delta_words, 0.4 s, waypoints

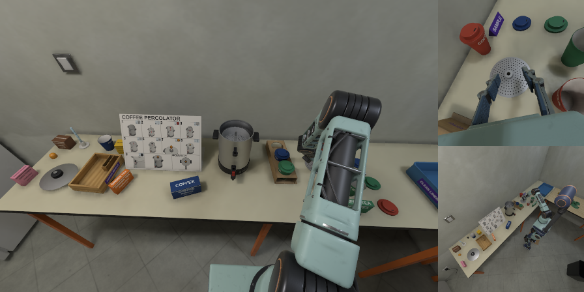R 537 709 599, 62 73 30, 43 0 -90, 60. Base. Camera 772, 0 71 71, 100 0 0

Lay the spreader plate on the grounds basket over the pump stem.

R right 3 down 8 away 14 tipaway 0 close 12 B500500500
